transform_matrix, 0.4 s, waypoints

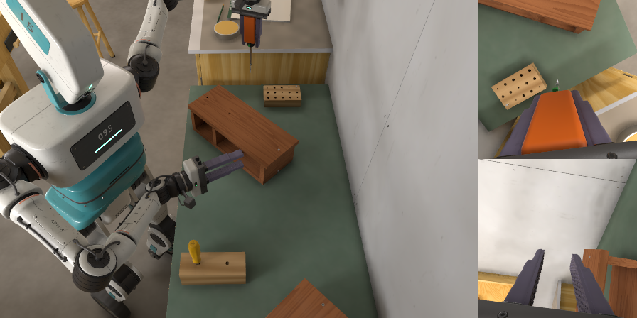R 400 241 217, 48 88 0, 0 0 -100, 40. L 150 689 274, 1 0 -100, -97 -23 -1, 42. Base. Camera 838 -385 1180, -36 51 -78, 83 56 -1
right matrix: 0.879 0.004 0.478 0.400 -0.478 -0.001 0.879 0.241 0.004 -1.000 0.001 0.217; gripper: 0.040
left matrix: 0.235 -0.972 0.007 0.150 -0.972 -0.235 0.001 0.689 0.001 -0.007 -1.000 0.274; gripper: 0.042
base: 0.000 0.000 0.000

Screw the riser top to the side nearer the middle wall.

right matrix: 0.879 0.004 0.477 0.400 -0.477 0.000 0.879 0.241 0.004 -1.000 0.001 0.217
left matrix: 0.235 -0.972 0.010 0.105 -0.972 -0.235 -0.006 0.547 0.008 -0.008 -1.000 0.299; gripper: 0.032
